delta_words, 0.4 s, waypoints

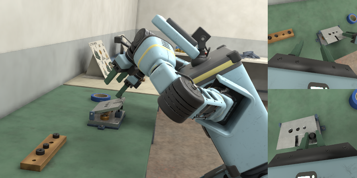R -40 359 1430, -57 82 6, 12 1 99, 24. L -56 233 1143, -51 77 38, 60 1 80, 60. Base. Camera 473, 2 22 97, 100 -9 0

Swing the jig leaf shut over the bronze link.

R right 11 down 20 near 1 cw 1 tipleft 3 close 4 L right 0 B500500500
